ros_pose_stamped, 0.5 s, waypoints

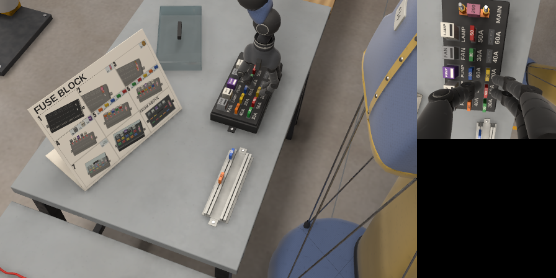R 407 -303 101, 1 0 -100, -97 24 -1, 20, tips 0 -22 176, 15 21 178, -15 20 178. Base. Camera 462 737 1251, 6 -58 -81, -99 -10 0
pose: {position: {x: 0.4067, y: -0.3025, z: 0.1008}, orientation: {x: -0.618, y: 0.786, z: -0.001, w: 0.004}}
gripper: {position: 0.0196}
thumb: {thumb_x: 0.0000, thumb_y: -0.0216, thumb_z: 0.1762}
index: {index_x: 0.0152, index_y: 0.0209, index_z: 0.1781}
middle: {middle_x: -0.0152, middle_y: 0.0202, middle_z: 0.1776}
base: {forward: 0.0000, left: 0.0000, turn_left: 0.000}

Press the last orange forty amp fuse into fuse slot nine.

pose: {position: {x: 0.4608, y: -0.1164, z: 0.0922}, orientation: {x: -0.615, y: 0.788, z: -0.001, w: 0.001}}
gripper: {position: 0.0207}
thumb: {thumb_x: 0.0000, thumb_y: -0.0224, thumb_z: 0.1764}
index: {index_x: 0.0152, index_y: 0.0210, index_z: 0.1781}
middle: {middle_x: -0.0152, middle_y: 0.0213, middle_z: 0.1781}
base: {forward: 0.0000, left: -0.0001, turn_left: -0.001}
